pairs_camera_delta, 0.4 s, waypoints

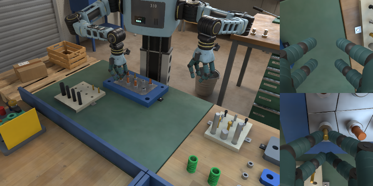R -112 -86 1197, -1 82 57, 79 36 -50, 3, tips 19 -10 130, 19 9 131, -19 5 130, -19 -7 130. L 258 -72 985, -1 82 58, 59 47 -66, 27, tips 18 21 131, 19 -22 131, -19 -21 131, -19 21 131. Base. Camera 1570, 1 -82 -57

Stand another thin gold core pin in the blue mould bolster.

R: position x=+0 y=-13 z=-10 grip=+7 thumb thumb_x=+0 thumb_y=-4 thumb_z=+0 index index_x=+0 index_y=+4 index_z=+0 middle middle_x=+0 middle_y=+4 middle_z=+0 ring ring_x=+0 ring_y=-4 ring_z=+0 | L: position x=+0 y=+0 z=+0 grip=+1 thumb thumb_x=+0 thumb_y=+0 thumb_z=+0 index index_x=+0 index_y=+0 index_z=+0 middle middle_x=+0 middle_y=+0 middle_z=+0 ring ring_x=+0 ring_y=+0 ring_z=+0 | base forward=+0 left=+0 turn_left=+0.0
